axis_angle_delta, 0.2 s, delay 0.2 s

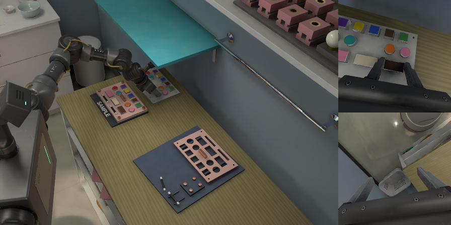R 416 -451 257, 0 0 -100, 0 100 0, 110. L 565 654 30, 53 23 -82, 39 -92 0, 51. Base. Camera 421 -803 1289, 10 71 -69, 99 -14 0

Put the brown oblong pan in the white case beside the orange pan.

right position: 0.1 0.0 0.0
left position: 0.0 0.0 -0.1; rotation: -0.99 0.10 0.06 0.5; gripper: 6.6
base: 0.0 0.0 0.0
